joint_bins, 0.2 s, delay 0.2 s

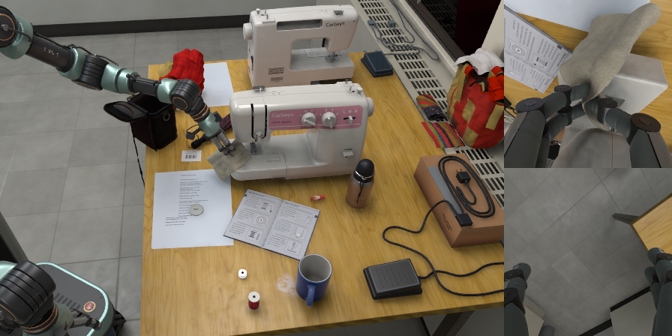R joints 56 0 58 0 -114 -90, 657 -237 1123, 0 0 -100, 0 100 0, 126, tips 0 -75 146, 12 74 147, -12 74 147. L joints 9 41 83 30 -62 -52, 573 538 974, 50 19 -84, -61 77 -18, 0, tips 0 6 143, 12 -7 144, -12 -6 145. Torso joints 863. Camera 1112 -395 1984, -31 63 -72, 89 46 2

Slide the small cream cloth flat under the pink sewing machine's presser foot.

128 128 128 128 128 128 255 128 128 128 128 128 128 128 128 128 128 133 116 148 137 116 0 128 128 128 128 128 128 128 128 128 128
